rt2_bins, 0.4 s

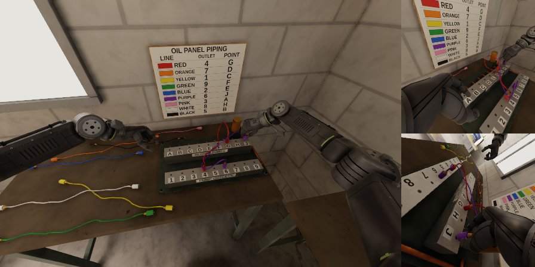R 650 -218 91, 27 2 -96, 4 100 3, 4, tips 11 28 105, 13 52 106, 6 37 55, -8 36 49, -18 34 45. L 508 176 178, -23 -61 -76, -97 23 11, 17, tips 13 -19 104, 13 -60 106, 5 -37 63, -8 -33 56, -18 -33 50. Base. Head 0 42. Camera 138 1 572, 74 0 -67, 0 -100 0

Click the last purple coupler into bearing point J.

0 127 127 127 130 128 128 255 129 134 126 129 123 126 128 128 128 128 128 126 128 128 128 128 128 128 128 128 128 201 128 128 128 128 128 128 128 128 128 128 128 128 128 128 128 128 128 128 128 128
